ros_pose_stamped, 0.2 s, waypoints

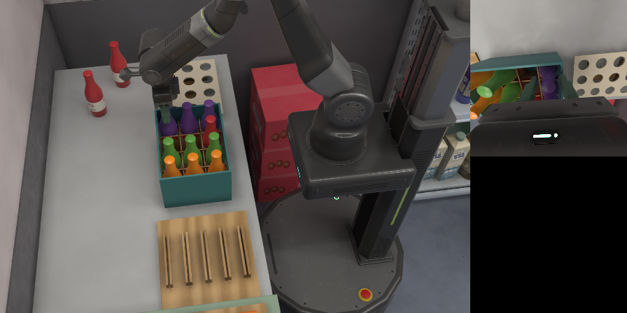R 512 -131 149, 0 0 -100, 0 -100 0, 46. Base. Camera 453 873 1238, -8 -60 -79, -99 14 0
pose: {position: {x: 0.5119, y: -0.1311, z: 0.1488}, orientation: {x: 1.000, y: 0.000, z: 0.001, w: 0.000}}
gripper: {position: 0.0462}
base: {forward: 0.0000, left: 0.0000, turn_left: 0.000}

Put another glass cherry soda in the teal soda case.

pose: {position: {x: 0.5121, y: -0.1314, z: 0.1680}, orientation: {x: 1.000, y: 0.000, z: 0.001, w: 0.000}}
base: {forward: -0.0002, left: -0.0001, turn_left: 0.000}
